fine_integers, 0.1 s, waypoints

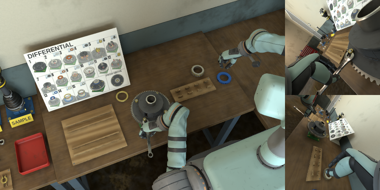R 473 -230 203, 0 0 -100, 58 82 0, 0, tips 12 30 105, 13 48 106, 5 37 63. L 345 185 90, -5 11 -99, -30 -95 -9, 10, tips 14 -27 104, 18 -49 106, 4 -50 105. Base. Camera -87 366 1180, 49 -18 -85, -37 -93 -1
47300,-23020,20327,9516,29926,51,0,1247,3009,10469,1332,4803,10550,490,3698,6262,34518,18547,9001,-30079,4561,1030,980,1352,-2703,10428,1819,-4928,10573,360,-4959,10473,0,0,0

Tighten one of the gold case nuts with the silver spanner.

47288,-22983,20342,9555,29861,-17,89,1283,3063,10424,1373,4689,10543,485,3720,6228,34728,18549,9013,-29995,4683,1072,0,1438,-3512,10214,1804,-4304,10404,402,-4704,10393,1,29,2
